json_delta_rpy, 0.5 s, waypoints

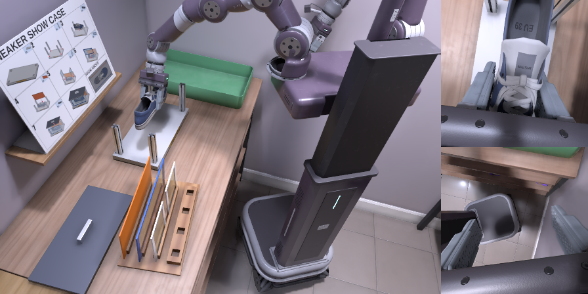R 352 -31 279, -2 43 -90, 99 -12 -7, 94. L 218 622 167, -40 22 -89, 48 88 0, 50. Base. Camera -807 670 993, 66 -22 -71, -24 -97 7

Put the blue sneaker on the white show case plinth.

{"right": {"position": {"x": -0.2, "y": -0.2, "z": 0.0}}, "left": {"position": {"x": 0.9, "y": 0.4, "z": -91.4}, "rotation": {"roll": 0.2, "pitch": -0.2, "yaw": -0.1}, "grip": 0.47}}
